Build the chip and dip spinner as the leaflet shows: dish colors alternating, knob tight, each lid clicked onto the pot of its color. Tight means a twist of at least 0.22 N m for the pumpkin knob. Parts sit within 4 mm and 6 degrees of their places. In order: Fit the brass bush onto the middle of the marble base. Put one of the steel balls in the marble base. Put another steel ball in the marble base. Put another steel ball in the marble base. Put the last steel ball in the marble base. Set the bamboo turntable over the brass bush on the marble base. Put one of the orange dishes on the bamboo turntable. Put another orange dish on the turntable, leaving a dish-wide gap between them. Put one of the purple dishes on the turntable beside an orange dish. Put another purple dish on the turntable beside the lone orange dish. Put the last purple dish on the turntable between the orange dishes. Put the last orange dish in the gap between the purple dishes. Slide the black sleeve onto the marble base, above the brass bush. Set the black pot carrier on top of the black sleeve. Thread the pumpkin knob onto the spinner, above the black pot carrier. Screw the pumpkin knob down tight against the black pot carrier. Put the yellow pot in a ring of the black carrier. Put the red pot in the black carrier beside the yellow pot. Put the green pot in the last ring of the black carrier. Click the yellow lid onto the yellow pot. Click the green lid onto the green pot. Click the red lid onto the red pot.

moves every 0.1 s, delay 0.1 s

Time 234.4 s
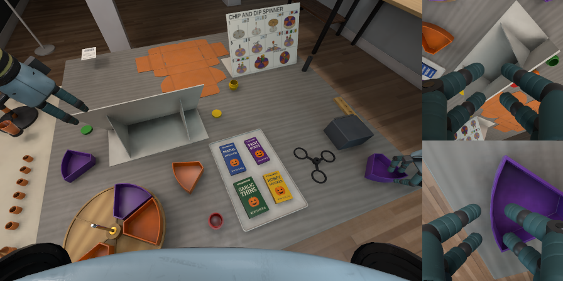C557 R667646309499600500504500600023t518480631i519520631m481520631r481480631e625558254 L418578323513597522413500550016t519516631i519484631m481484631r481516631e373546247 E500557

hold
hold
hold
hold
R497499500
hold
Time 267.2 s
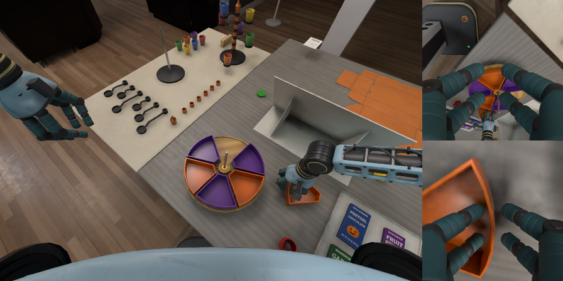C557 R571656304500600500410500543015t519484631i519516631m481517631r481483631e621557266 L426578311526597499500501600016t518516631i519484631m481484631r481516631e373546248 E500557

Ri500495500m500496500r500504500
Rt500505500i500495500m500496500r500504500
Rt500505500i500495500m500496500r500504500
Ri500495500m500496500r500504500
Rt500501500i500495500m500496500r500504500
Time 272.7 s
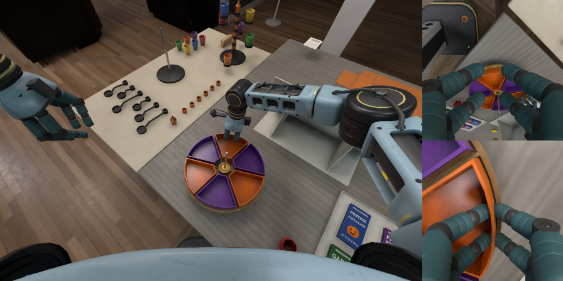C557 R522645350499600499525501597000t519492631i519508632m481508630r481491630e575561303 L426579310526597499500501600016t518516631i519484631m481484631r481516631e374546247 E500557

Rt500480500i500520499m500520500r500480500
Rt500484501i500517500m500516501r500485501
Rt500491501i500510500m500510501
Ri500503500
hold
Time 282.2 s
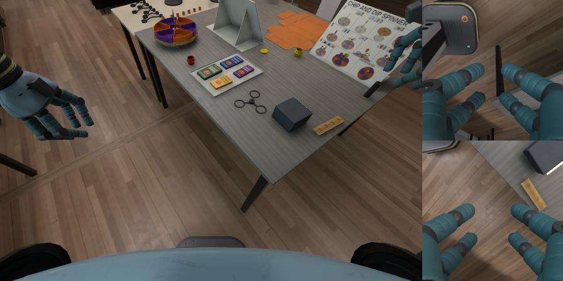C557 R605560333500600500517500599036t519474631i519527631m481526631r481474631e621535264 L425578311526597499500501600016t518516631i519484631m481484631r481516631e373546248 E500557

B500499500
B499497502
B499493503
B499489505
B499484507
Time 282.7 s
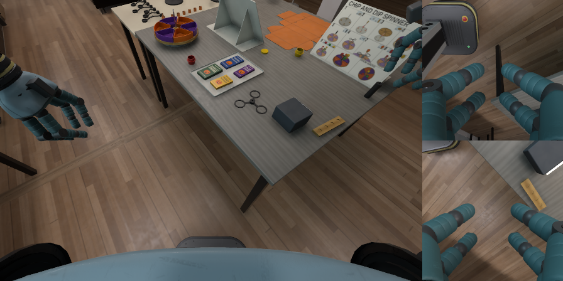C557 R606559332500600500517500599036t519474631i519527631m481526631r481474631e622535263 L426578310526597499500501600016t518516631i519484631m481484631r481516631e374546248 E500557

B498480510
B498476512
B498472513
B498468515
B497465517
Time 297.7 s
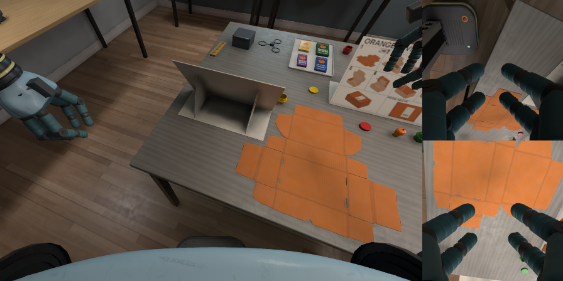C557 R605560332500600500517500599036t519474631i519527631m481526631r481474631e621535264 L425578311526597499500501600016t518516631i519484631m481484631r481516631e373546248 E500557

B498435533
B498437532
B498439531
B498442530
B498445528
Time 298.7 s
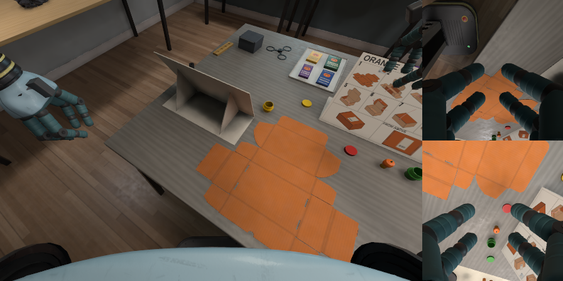C557 R605560332500600500517500599036t519474631i519527631m481526631r481474631e621535264 L425578311526597499500501600016t518516631i519484631m481484631r481516631e373546248 E500557

B498466518
B499469516
B499473514
B499478512
B499482509
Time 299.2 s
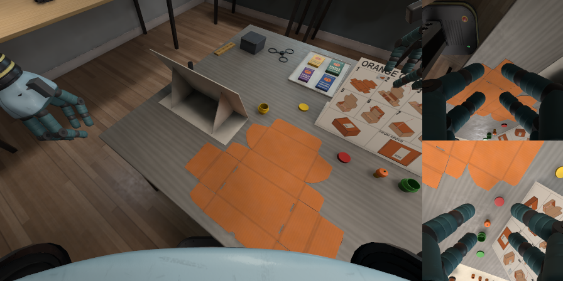C557 R605560332500600500517500599036t519474631i519527631m481526631r481474631e621535264 L425578311526597499500501600016t518516631i519484631m481484631r481516631e373546248 E500557

B499485507
B499490505
B500494503
hold
hold
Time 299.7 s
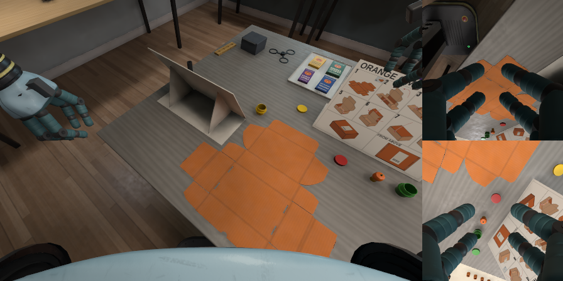C557 R605560332500600500517500599036t519474631i519527631m481526631r481474631e621535264 L425578311526597499500501600016t518516631i519484631m481484631r481516631e373546248 E500557

hold
hold
hold
hold
hold
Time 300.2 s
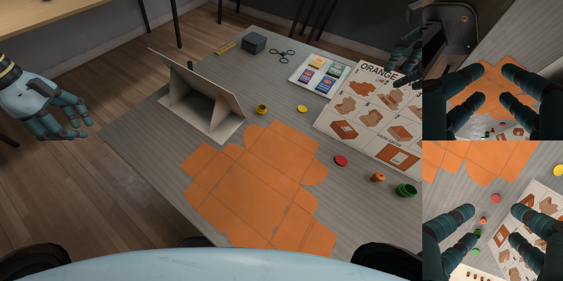C557 R605559332500600500517500599036t519474631i519527631m481526631r481474631e621535263 L426578311526597499500501600016t518516631i519484631m481484631r481516631e373546248 E500557

hold
R508512496
R517526492
R528542487
R535553484
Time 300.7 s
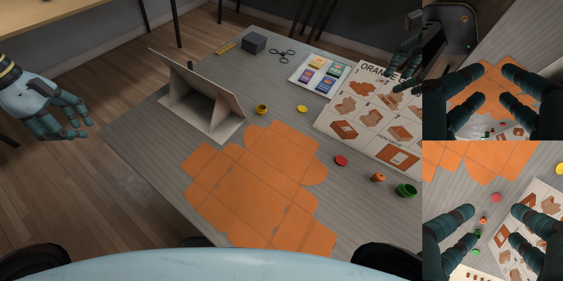C557 R608564331500600500517500599036t519474631i519527631m481526631r481474631e622536262 L426578311526597499500501600016t518516631i519484631m481484631r481516631e374546248 E500557

R540561482
R542564481
R542566481
R543566480
R543566481
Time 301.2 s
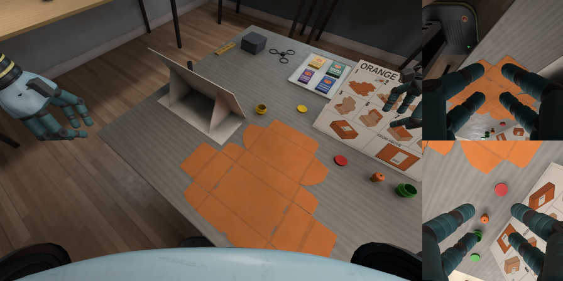C557 R624589325500600500517500599036t519474631i519527631m481526631r481474631e627545250 L425578311526597499500501600016t518516631i519484631m481484631r481516631e373546248 E500557

R543566480501499500500
R543566481
R543566480
R543566481
R543565481
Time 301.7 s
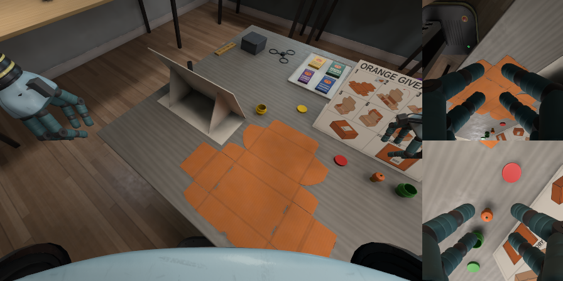C557 R641615318499600500516500599036t519474631i519527631m481526631r481474631e628549243 L425578311526597499500501600016t518516631i519484631m481484631r481516631e373546248 E500557

R541564482
R537560483
R527552488
R516543493
R507527497
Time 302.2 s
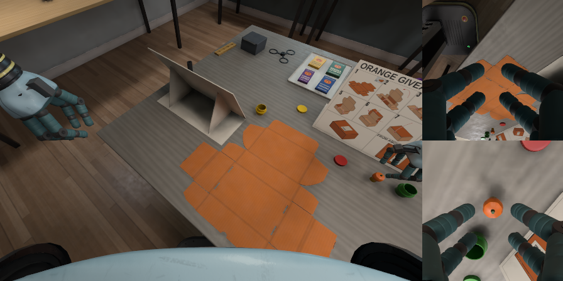C557 R655640311499600500516500599036t519474631i519527631m481526631r481474631e627552248 L425578311526597499500501600016t518516631i519484631m481484631r481516631e373546248 E500557

R502514499
hold
R499500499500500499500
hold
hold
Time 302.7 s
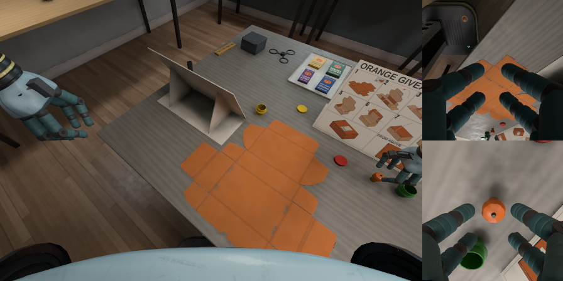C557 R657645311500600500516500599036t519474631i519527631m481526631r481474631e626553251 L425578311526597499500501600016t518516631i519484631m481484631r481516631e373546248 E500557

hold
R499510500
R499520500
R500528499
R500528499
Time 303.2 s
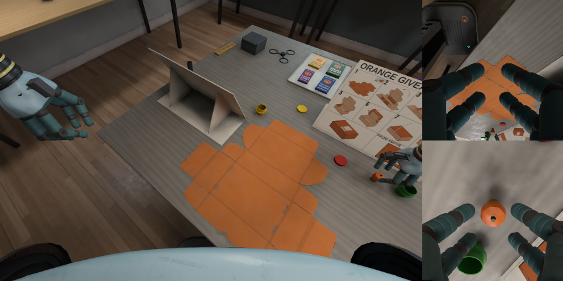C557 R657649311500600500516500599036t519474631i519527631m481526631r481474631e626554252 L425578311526597499500501600016t518516631i519484631m481484631r481516631e373546248 E500557

R499520499
R499511499
hold
hold
hold
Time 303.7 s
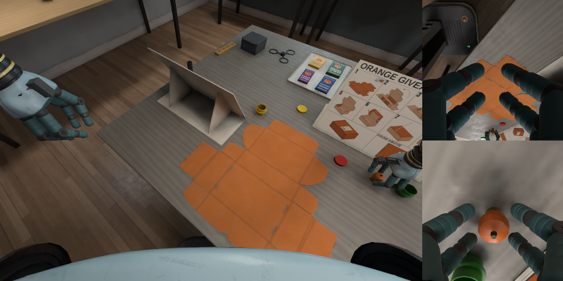C557 R657655311500600500516500599036t519474631i519527631m481526631r481474631e625557256 L425578311526597499500501600016t518516631i519484631m481484631r481516631e373546248 E500557

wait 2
Rt500506500i500495500m500494500r500505500 Lt500506500i500494500m500494499r500507499
Lt500514500i500486500m500486499r500514499
Rt500506500i500495500r500505500 Lm500487500r500514500
Rt500506500i500495500m500494500r500505500
Rt500506500i500495500m500494500r500505500 Lt500503500i500496500
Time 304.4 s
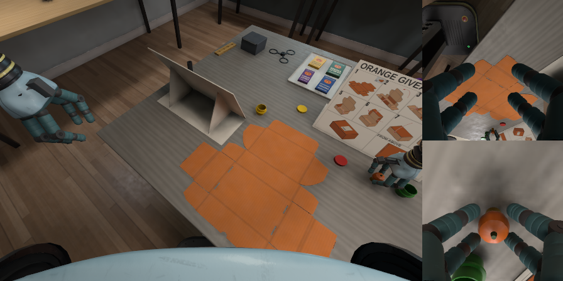C557 R657655311500600500516500599026t519480631i519522631m481521631r481479631e625557256 L425578311526597499500501600040t518529631i519472631m481473631r481527631e373546248 E500557

Rt500506500i500495500r500505500 Lm500498500
Rt500506500i500495500m500494500r500505500
Rt500506500i500495500m500494500r500505500
Rt500501500i500499500m500499500r500505500
Ri500501500r500505500
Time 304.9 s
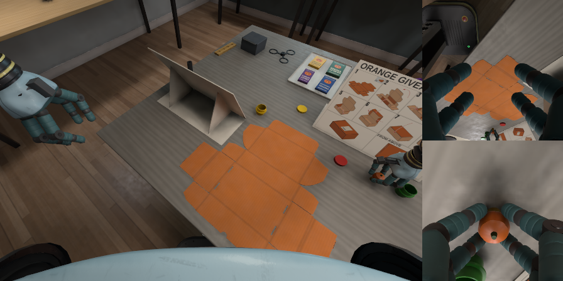C557 R657655311500600500516500599013t519487632i519517631m481514632r481485631e625557256 L425578311526597499500501600044t518530631i519470631m481470631r481530631e373546248 E500557

Rt500499499r500505500
Rt500504498i500497499m500496498r500502499
Rt500512495i500484494m500483493r500513494
Rt500518492i500474488m500473487r500522488
Rt500517492i500474487m500473486r500523487
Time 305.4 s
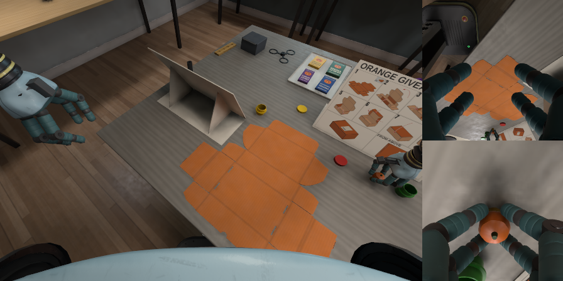C557 R657655311500600500516500599010t519489631i519515631m481513631r481489631e625557256 L425578311526597499500501600044t518530631i519470631m481470631r481530631e373546248 E500557

Ri500476488m500475487r500523487
Rt499516492i500476488
Rt498517492i500475487m500477487r500521488
R500497499 L501501499
R500486500t498517491i500474486m500476486r500522487 L507510503500501499500
R499473500m500475486 L515520507500501497500
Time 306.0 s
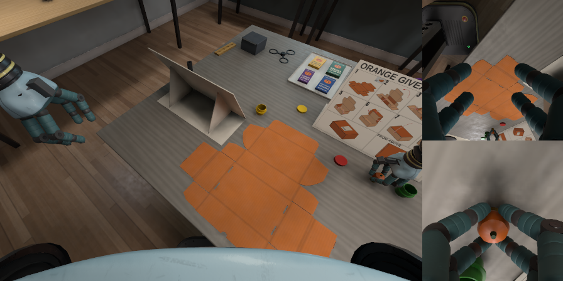C557 R657655311500600500516500599007t520491630i519514630m481509630r481493629e625557256 L425578311526597499500501600044t518530631i519470631m481470631r481530631e373546248 E500557

R498458500t498518491i500473485m500475485r500523486 L525533513500502496500
R494448500t498519490i500471484m500473484r500525485 L532542517500502495500
R480441502t498521489i500469481m500471481r500527482 L538549520501503494500
R464438504 L541553521501503493500
R451437506 L542555522501503493500
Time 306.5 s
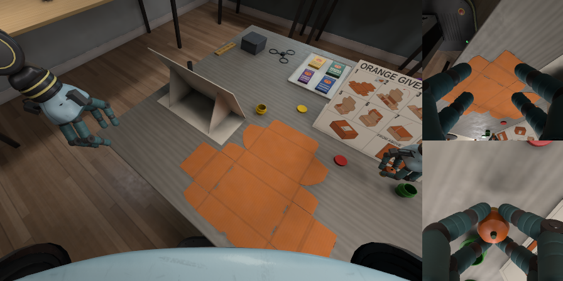C557 R655640311500600501516499599007t520491630i519514630m481509630r481493629e627552248 L435591316530595498503502600044t518530631i519470631m481470631r481530631e375549255 E500557

R444437507 L542555522501502493500
R441437507 L540553521501502494500
R441437507 L537548519502502494500e518521530
R440438507 L531540516502502495500e516518524
R441437507 L524532512502501496500e513514518
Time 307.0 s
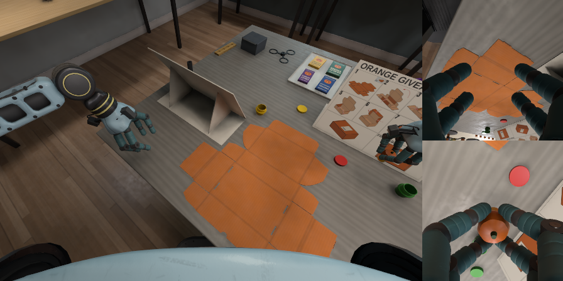C557 R634616315501600501516499599006t520491630i519514630m481509630r481493629e628549238 L452612325538592496507502600044t518530631i519470631m481470631r481530631e381558269 E500557

R440437507 L515520507501500497500e509509512
R440437507
R440438507
R443439510
R461447521e491485541
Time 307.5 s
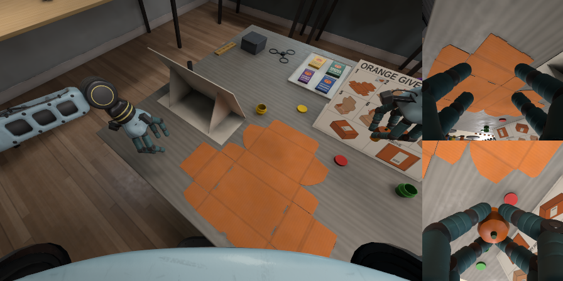C557 R611591318501600501516499599006t520491630i519514630m481509630r481493629e627547243 L458620328542591496508501600044t518530631i519470631m481470631r481530631e384561274 E500557

R481458533
R502473538 L500500500
R513486535
R513494523
R508498511
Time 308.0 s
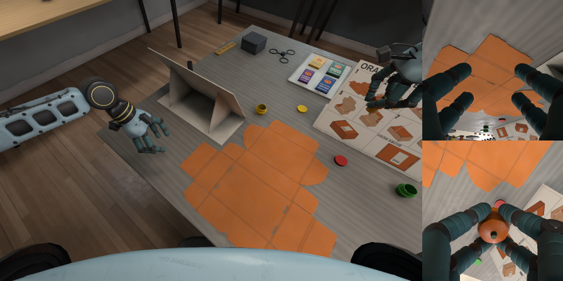C557 R604576329500600500516500599006t520491630i519514630m481509630r481493629e624542258 L459620328542591496508500600044t518530631i519470631m481470631r481530631e384561273 E500557

hold
hold
hold
hold
hold
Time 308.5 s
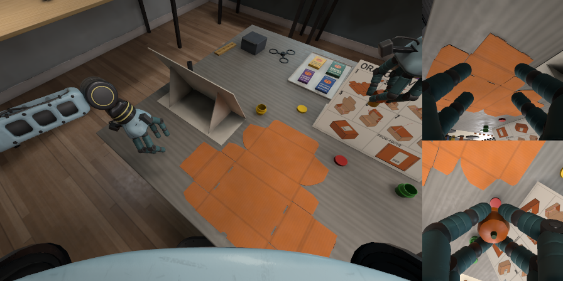C557 R606575332500600500516500599006t520491630i519514630m481509630r481493629e623542261 L459620328542591496508500600044t518530631i519470631m481470631r481530631e384561273 E500557

hold
L498500499
hold
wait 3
B500501499
B500504498
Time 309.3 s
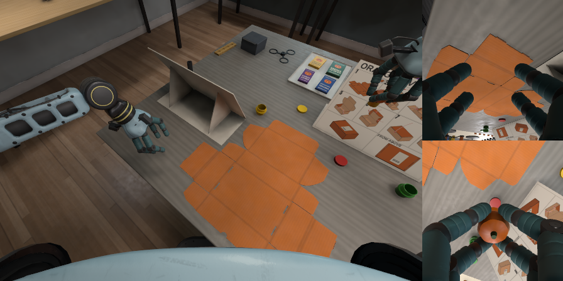C557 R606575332500600500516500599006t520491630i519514630m481509630r481493629e623542261 L458620328542591496508500600044t518530631i519470631m481470631r481530631e384561273 E500557

B500508496
B501513494
B501517491
B501522488
B501526486
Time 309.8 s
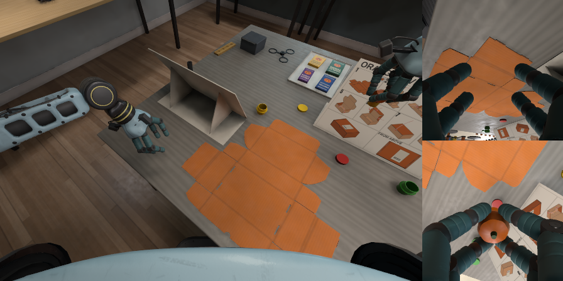C557 R606575332500600500516500599006t520491630i519514630m481509630r481493629e623542261 L458620328542591496508500600044t518530631i519470631m481470631r481530631e384561273 E500557

B502530484
B502534482
R499499499 B503538480
B503542478
B503546476
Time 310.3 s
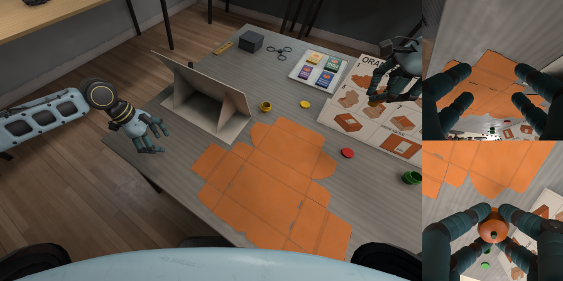C557 R606575332500600500516500599006t520491630i519514630m481509630r481493629e623542261 L458620328542591496508500600044t518530631i519470631m481470631r481530631e384561273 E500557

B503550474
B504553472
B504556470
B504560469
B504563468
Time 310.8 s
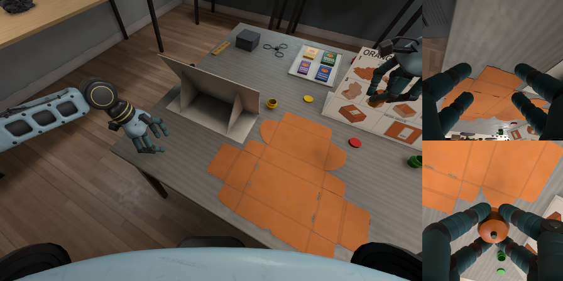C557 R606575333500600500516500599006t520491630i519514630m481509630r481493629e623542261 L458620328542591496508500600044t518530631i519470631m481470631r481530631e384561273 E500557

B505565466
B506567464
B506569463
B506571462
B506573462
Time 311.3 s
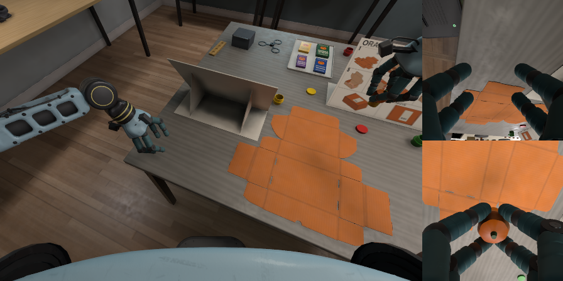C557 R606575333500600500516500599006t520491630i519514630m481509630r481493629e623542261 L458620328542591496508500600044t518530631i519470631m481470631r481530631e384561274 E500557

B506575461
B506576460
B506577459
B506578459
B506579459
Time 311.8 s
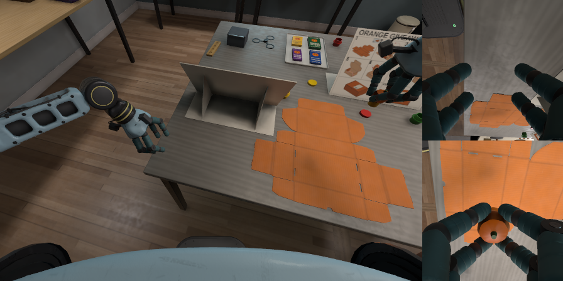C557 R606575333500600500516500599006t520491630i519514630m481509630r481493629e623542261 L458620328542591496508500600044t518530631i519470631m481470631r481530631e384561274 E500557

B506579459
B507579458
B507578458
B507578459
B506577460
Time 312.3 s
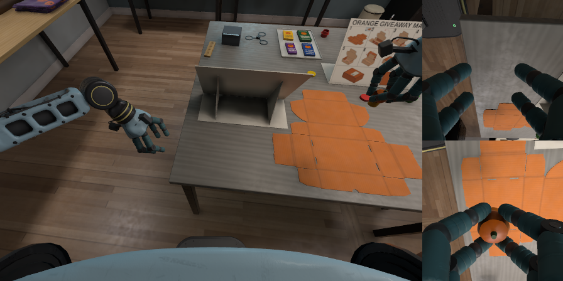C557 R606575333500600500516500599006t520491630i519514630m481509630r481493629e623542261 L458620328542591496508500600044t518530631i519470631m481470631r481530631e384561274 E500557

B506576460
B506574461
B506573462
B506571462
B505569463
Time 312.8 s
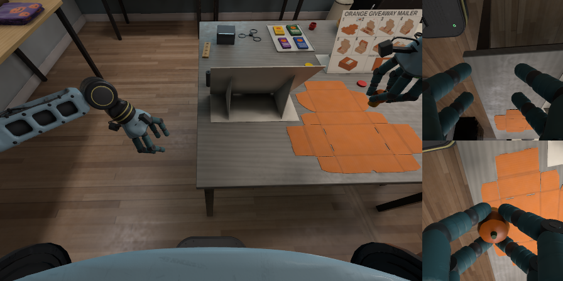C557 R606575333500600500516500599006t520491630i519514630m481509630r481493629e623542261 L458620328542591496508500600044t518530631i519470631m481470631r481530631e384561274 E500557

B505567465
B505565466
B505562467
B504559469
B504555471
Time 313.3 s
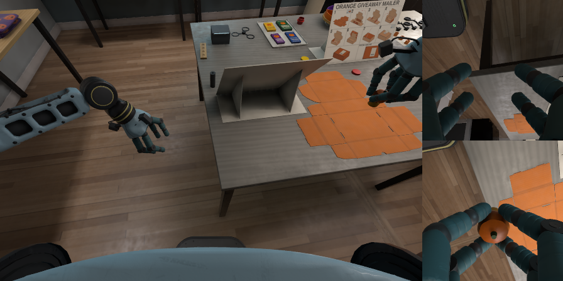C557 R606575333500600500516500599006t520491630i519514630m481509630r481493629e624542261 L458620328542591496508500600044t518530631i519470631m481470631r481530631e385561274 E500557

B503552472
B503549474
B503546476
B503542478
B502538480
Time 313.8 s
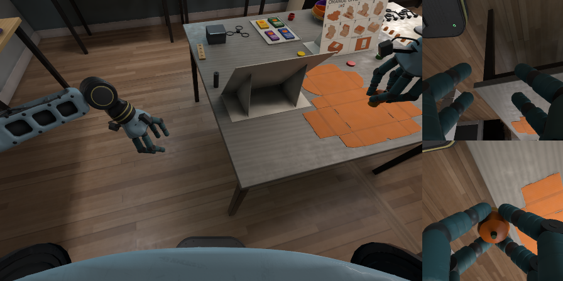C557 R606575332500600500516500599006t520491630i519514630m481509630r481493629e623542261 L458620328542591496508500600044t518530631i519470631m481470631r481530631e384561273 E500557

B502534483
B502529485
B502525487
B501521489
B501517491
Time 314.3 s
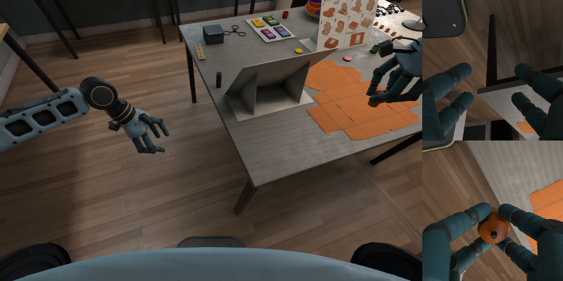C557 R606575332500600500516500599006t520491630i519514630m481509630r481493629e624542261 L458620328542591496508500600044t518530631i519470631m481470631r481530631e385561273 E500557

B501512493
B500507496
hold
hold
hold
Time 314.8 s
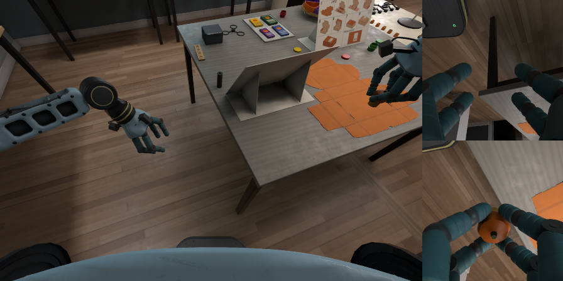C557 R606575332500600500516500599006t520491630i519514630m481509630r481493629e624542261 L458620328542591496508500600044t518530631i519470631m481470631r481530631e385561273 E500557

hold
hold
hold
hold
hold
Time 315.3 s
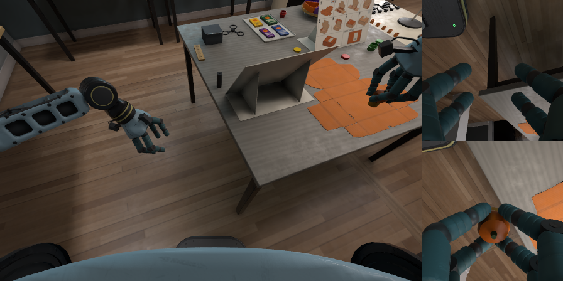C557 R606575332500600500516500599006t520491630i519514630m481509630r481493629e623542261 L458620328542591496508500600044t518530631i519470631m481470631r481530631e384561273 E500557

hold
B502503497
B506508492
B511514486
B515520481
B520525475
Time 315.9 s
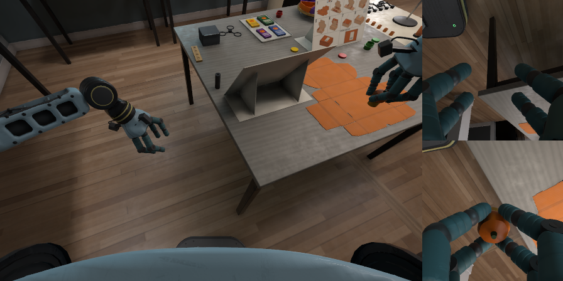C557 R606575333500600500516500599006t520491630i519514630m481509630r481493629e623542262 L458620329542591497508500600044t518530631i519470631m481470631r481530631e384561273 E500557

B524530470
B528535465
B532540460
B536544456
B539548452
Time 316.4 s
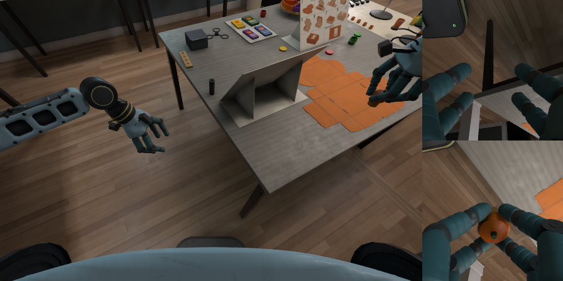C557 R606575333500600500516500599006t520491630i519514630m481509630r481493629e624542262 L458620329542591496508500600044t518530631i519470631m481470631r481530631e385561270 E500557

B542551449
B544553446
B546555443
B548557441
B549558440
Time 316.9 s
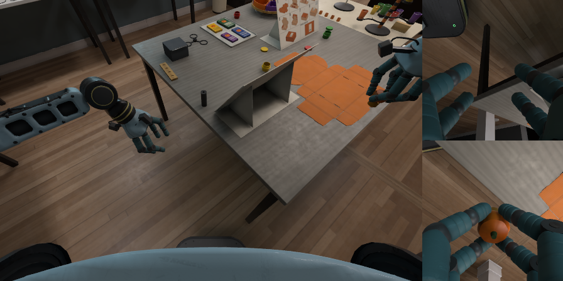C557 R606575333500600500516500599006t520491630i519514630m481509630r481493629e625542262 L458620328542591496508500600044t518530631i519470631m481470631r481530631e386561269 E500557

B549559440
B549559440
B549559441
B548557442
B547555443
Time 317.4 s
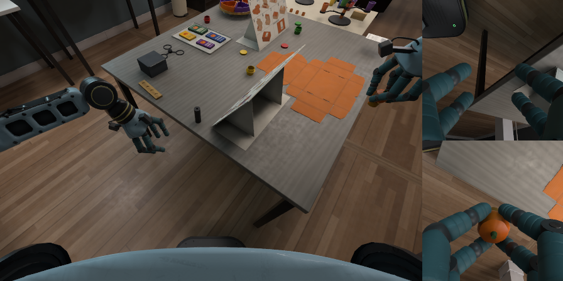C557 R606575333500600500516500599006t520491630i519514630m481509630r481493629e626542261 L458620328542591496508500600044t518530631i519470631m481470631r481530631e387561269 E500557

B545553446
B542551449
B539548452
B536544455
B532540460
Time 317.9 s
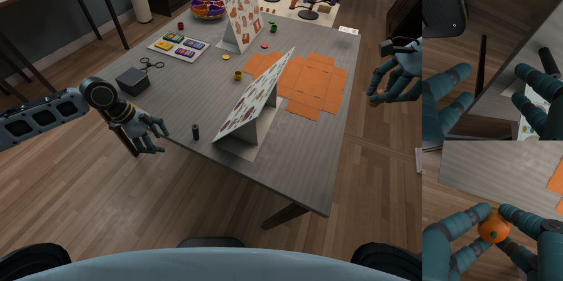C557 R606575332500600500516500599006t520491630i519514630m481509630r481493629e625542261 L458620328542591496508500600044t518530631i519470631m481470631r481530631e386561269 E500557

B528535464
B524530469
B520525475
B515520481
B511514486
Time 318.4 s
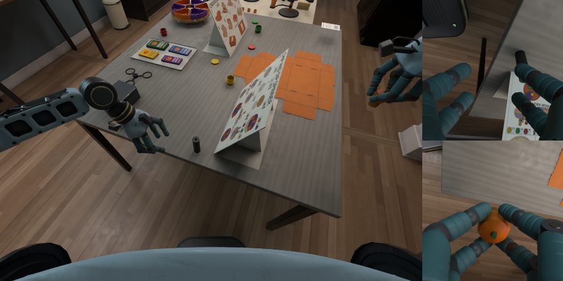C557 R606575332500600500516500599006t520491630i519514630m481509630r481493629e625542260 L458620328542591496508500600044t518530631i519470631m481470631r481530631e385561271 E500557

B506509491
hold
hold
hold
hold
